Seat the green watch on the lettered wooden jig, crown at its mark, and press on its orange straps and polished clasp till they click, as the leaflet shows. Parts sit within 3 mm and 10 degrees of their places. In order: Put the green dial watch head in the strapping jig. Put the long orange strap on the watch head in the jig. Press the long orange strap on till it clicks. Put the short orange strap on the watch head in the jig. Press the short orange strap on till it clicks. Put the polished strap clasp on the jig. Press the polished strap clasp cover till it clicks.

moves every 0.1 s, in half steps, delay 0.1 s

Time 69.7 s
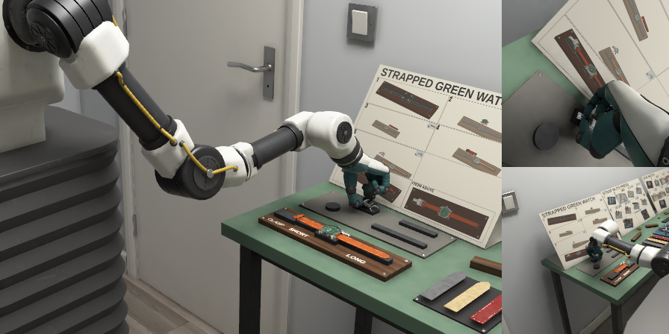C522 R563655587514599491572496570001t517534606i519557608m506544572r490540564l479539558e474612529

Rm500500497r500500497
Rt500502500i500497499m500500497l500501498
Rm500500497r500501498
Rl500501499
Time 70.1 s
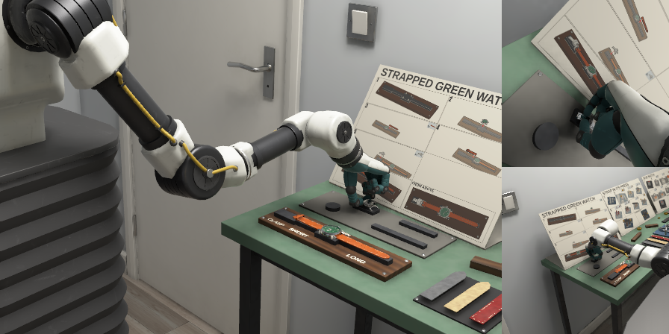C522 R563655587514599491571496570000t517535606i519556608m507544569r490540561l479540555e474612529

hold
R497496500
R500486497
R501470496
R505448491
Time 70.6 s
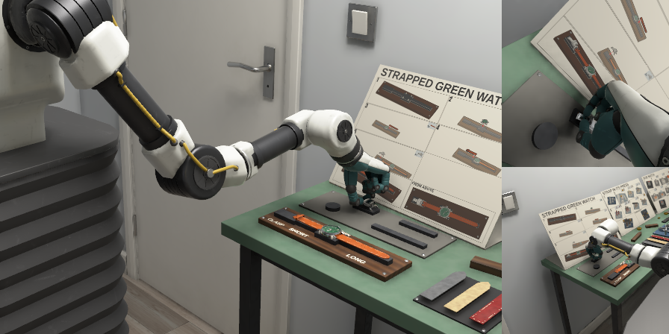C522 R563654587514599491572497570000t517534606i519555608m507544567r490541560l479540554e474612529

R505434488t501503499
R491430479500498500500
R470438474
R445462466499498502500
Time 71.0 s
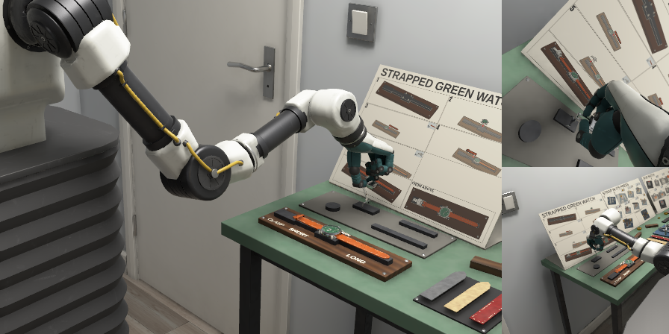C522 R563642584514599491571496570000t518535607i519555608m507544567r490541560l479540554e476612526

R428482461
R418496458497498503500
R415498458
R416498459499496502500
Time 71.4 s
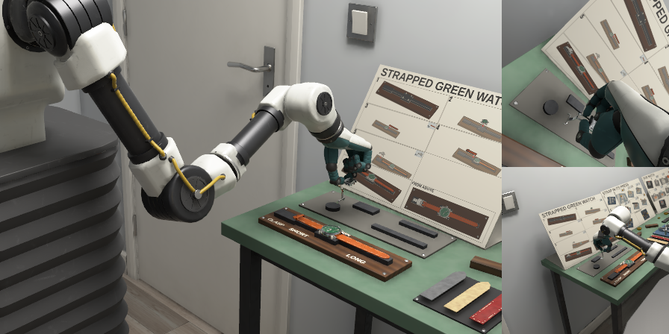C522 R548638576513599491570497571000t518535607i519555608m507544567r490541560l479540554e470617516

R419498459
R426498463497498503500
R437500469497498503500
R455502479
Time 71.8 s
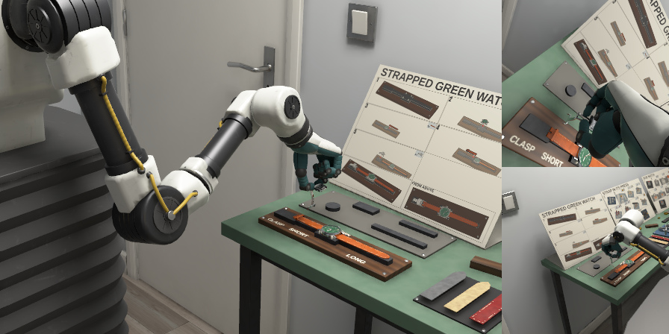C522 R533638568513599490569498572000t518535607i519555608m507544567r490541560l479540554e460622504

R469504487
R484500494
R493500499
hold
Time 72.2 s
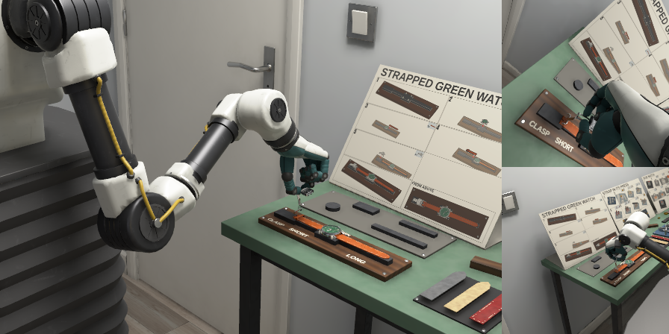C522 R527639565512599490569499573000t518535607i519555608m507544567r490541560l479540554e455623500

hold
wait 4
R497498503
hold
R499498502
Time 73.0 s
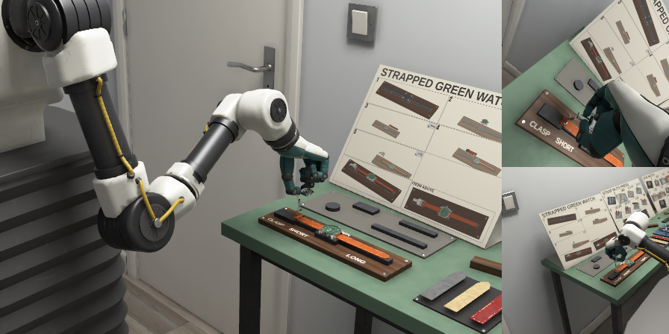C522 R527639565512599490569499573000t518535607i519555608m507544567r490541560l479540554e455623500

hold
hold
R502502501498500506500
R503508500495502512500
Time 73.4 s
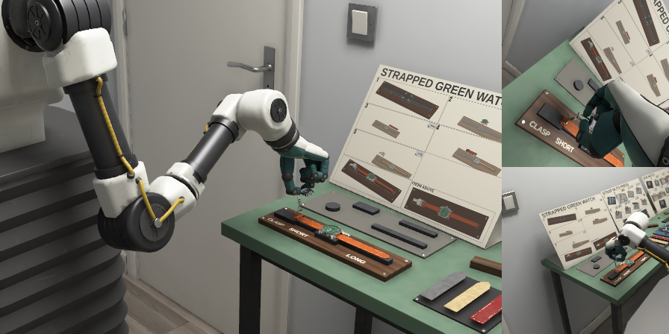C522 R528639565512599490568500573000t518535607i519555608m507544567r490541560l479540554e455623500

R498510506
R487510512
R480508517
R477506520
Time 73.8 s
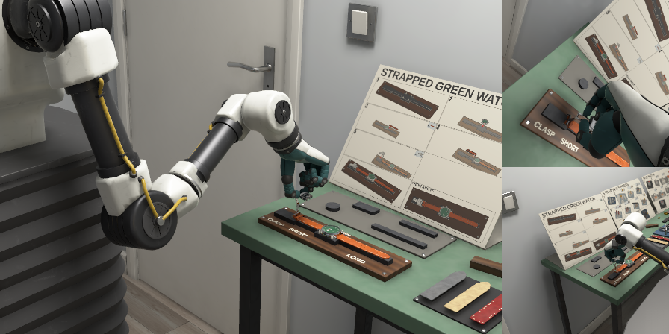C522 R527642566507599488569504572000t518535606i519555608m507544567r490541560l479540554e455623503

R479512521
R481516518
R484518515502500501500
R485520514
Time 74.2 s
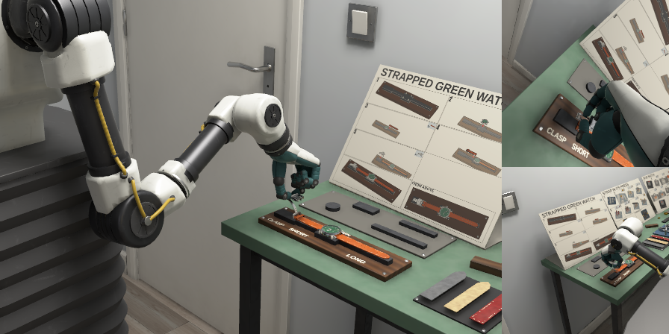C522 R523645570507599488569504572000t518535607i519555608m507544567r490541560l479540554e449625509

R488522511
R489524509
R492524506t500503498
R495522503
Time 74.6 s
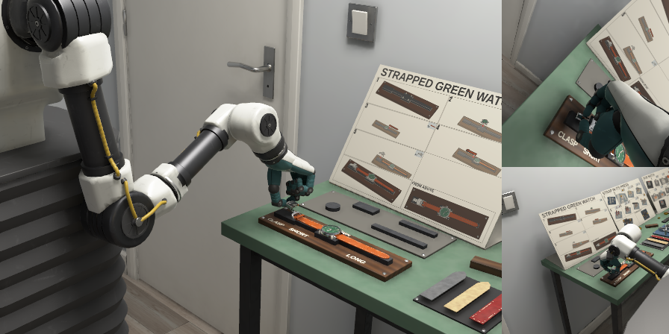C522 R521650572506599488569504572000t518535607i519555608m507544567r490541560l479540554e445626511

R496512502
R497504500
hold
R497498500
hold
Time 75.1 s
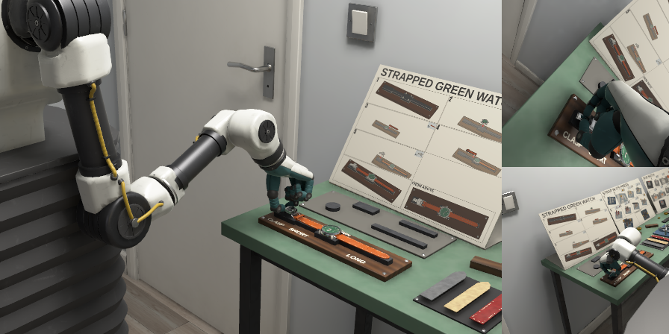C522 R520653572506599488569504572000t518535606i519556608m507544567r490541560l479540554e444626511

R497498500
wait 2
Rt500502499i500499500
Rt501500500i500499500
Rt500498500i500502500
Rt500495500i499505500
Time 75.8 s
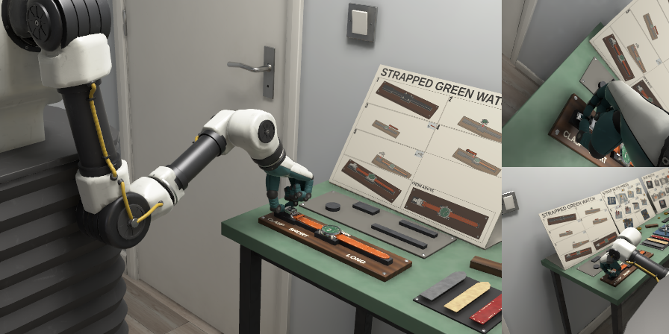C522 R520653572506599488569504572000t518535606i519556608m507544567r490541560l479540554e444626510

Rt499490500i498513500m500500502r500500501l500500501
Rt499491501i498512500r500500502l500499502
Rt499495500i499508500m500500505r500501503l501498503
Rt500499500m500500505r500500503l501499503
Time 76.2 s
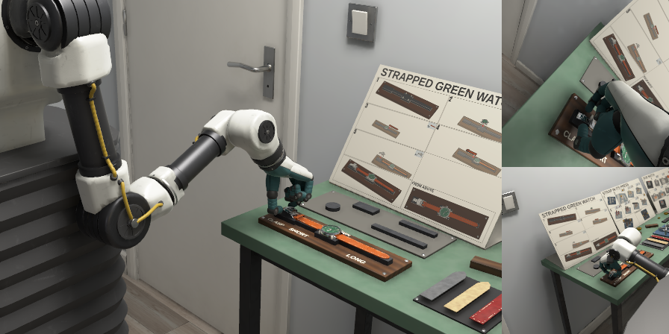C522 R520653572506599488569504572015t517525606i517567608m507544569r490541561l478540555e444626510

Rl500500502
Rr500500502
R499488502m500500501r500500502l500500501
R497474500
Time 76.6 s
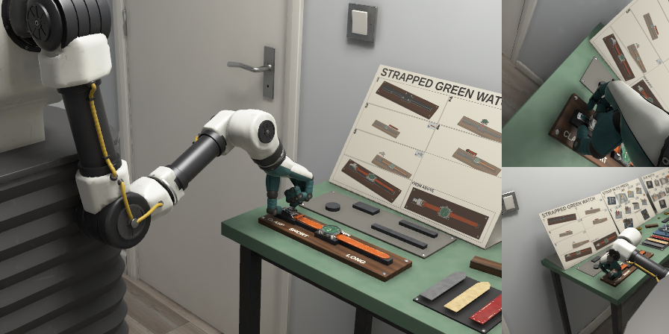C522 R520653572506599488569504572017t517524606i517569608m507544573r490541564l478539558e444626510

R498466493503502503500r500499501
R497468479509502505500l500500501
R495478466513502506500
R493488462516502509500
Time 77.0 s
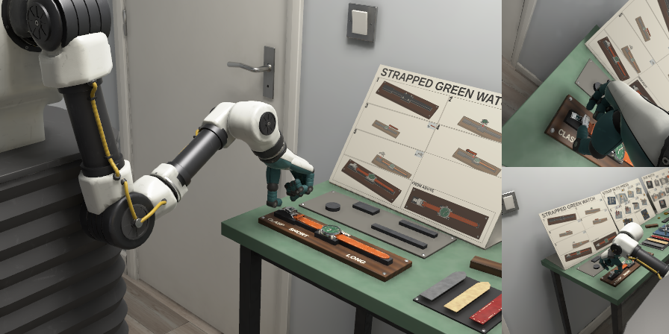C522 R520647570504599491570503572017t517524606i517570608m507544574r490540566l479539559e446626507

R494496471515500507500
R495496488507500504500
hold
hold
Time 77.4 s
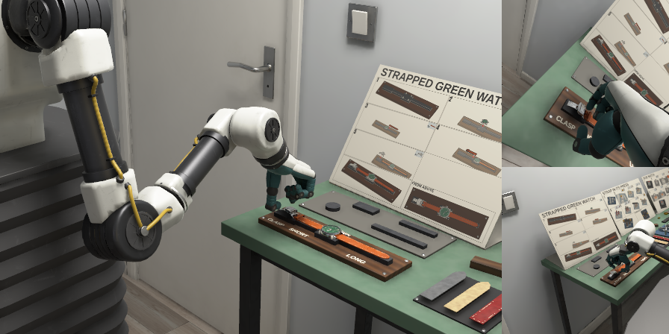C522 R519646564500600500570500572017t517524606i517570608m507544574r490540566l478539560e450623492

hold
R498510499500502500500
R495518496500504500500
R495520496500504500500
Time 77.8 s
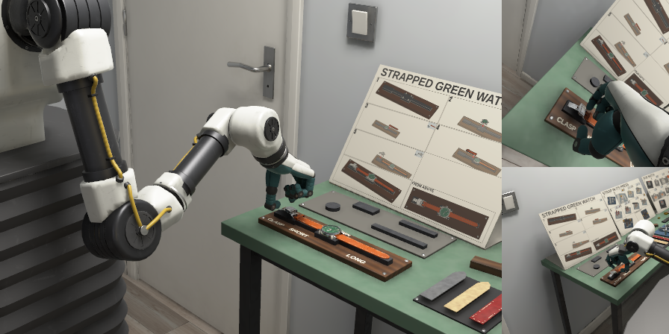C522 R519647565500600500570500571017t517524606i517570608m507544574r490540566l478539560e450623492

R497514500
R497510500500502500500
R496508499
hold
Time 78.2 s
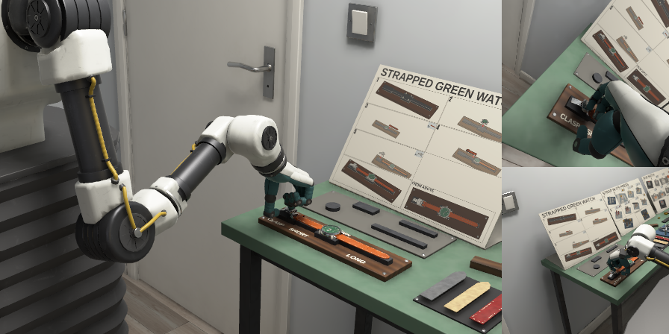C522 R518650564500600500572500570017t517524606i517569607m507544574r490540566l478539560e448624492

R497506500
hold
hold
R497512500i500502502
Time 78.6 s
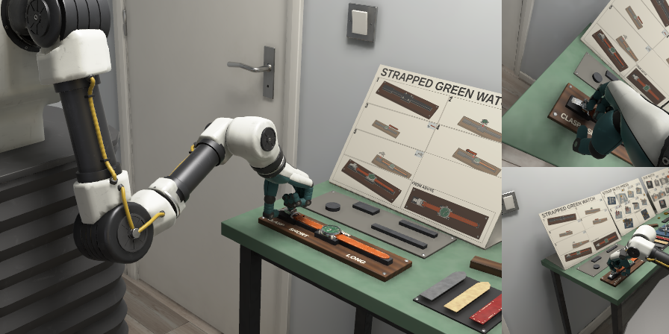C522 R518651564500600501572499569017t517524606i517569607m507544574r490540566l478539560e447624492

R496520499
Ri499502503
R494518498
Ri499503504
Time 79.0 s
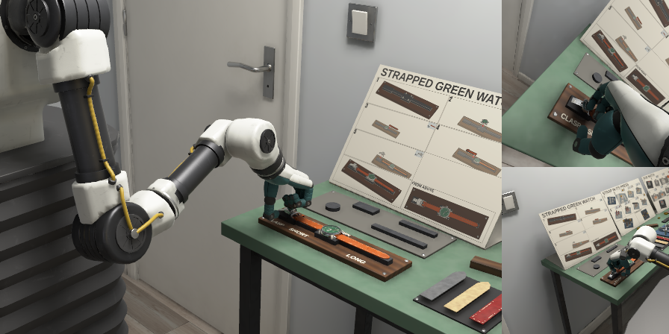C522 R518651564501600502572498569017t517524606i517569605m507544574r490540566l478539560e447624492

Ri499503505
hold
R496514499
R496508499i499504505
R496504499i499504505
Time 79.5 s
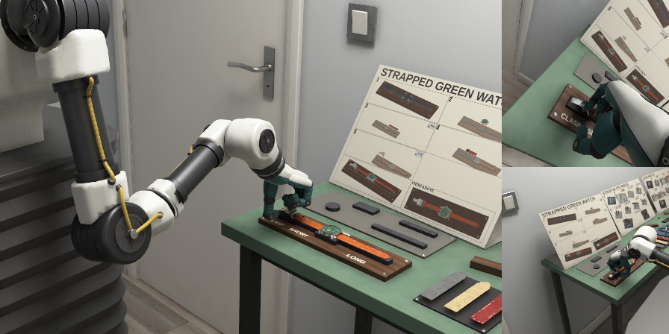C522 R518651564501600502572498569017t517524606i517569606m507544574r490540566l478539560e447624491

R494504498i499504505
R493504496
R494506495
R495502496
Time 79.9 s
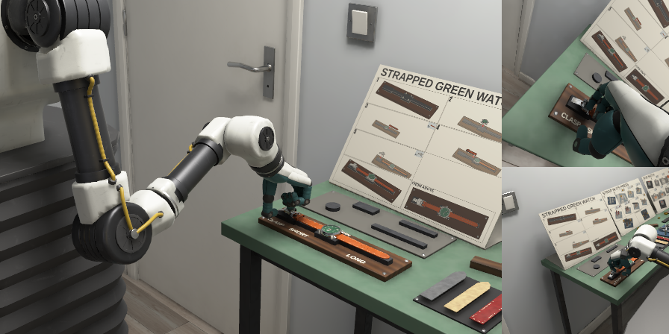C522 R517650564501600501572499569018t517524606i517571609m507544574r490540566l478539560e447624491

R497494497i499502502
R497486500i500501501
R499480502i500500499
R499482502i501498497
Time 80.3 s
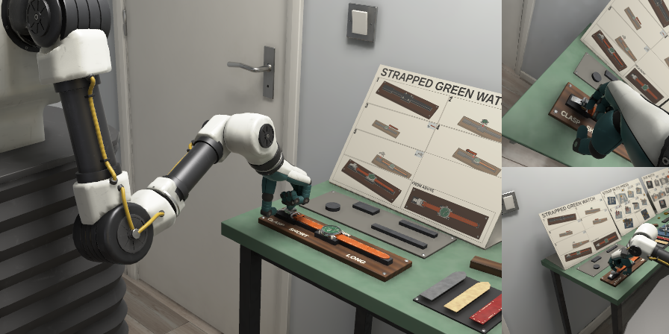C522 R517648563500600500572500569019t517524606i516572611m507544574r490540566l478539560e447623490

R499490502
Ri500498498
Ri500499499
hold
R502498501
R513498500
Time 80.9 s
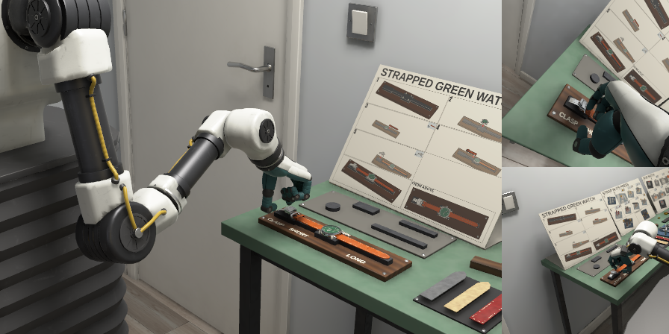C522 R517647563500600500572500569017t517524606i517570608m507544574r490540566l478539560e448623491

R527498497
R541496496
R544498495
R539510497
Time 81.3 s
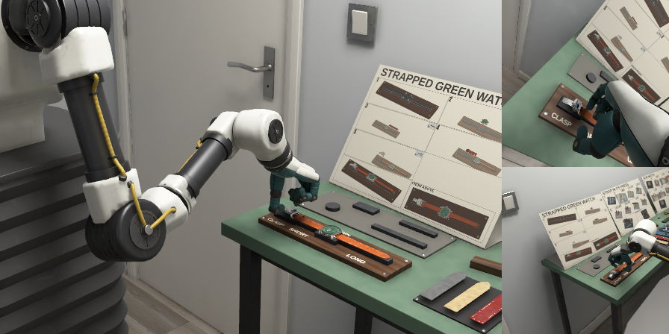C522 R522647562500600500572500569017t517524606i517570608m507544574r490540566l478539560e454621488

R531522498
R516526500
R504528501
R497524500
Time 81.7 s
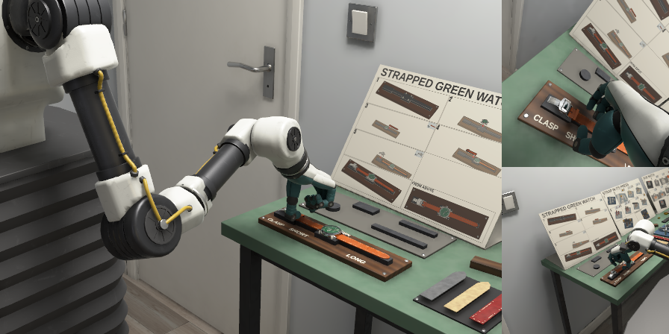C522 R529651562499600500572500569017t517524606i517570608m507544574r490540566l478539560e459620488

R497516500
R496506499
R494502498
R493498496
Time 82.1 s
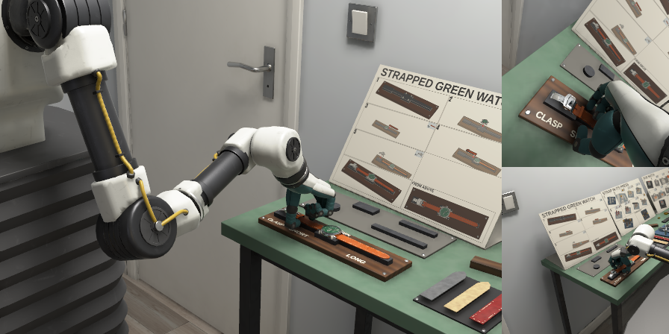C522 R529655561500600500572500569017t517524606i517570608m507544574r490540566l478539560e457620488

R494496495
hold
R497498500
hold
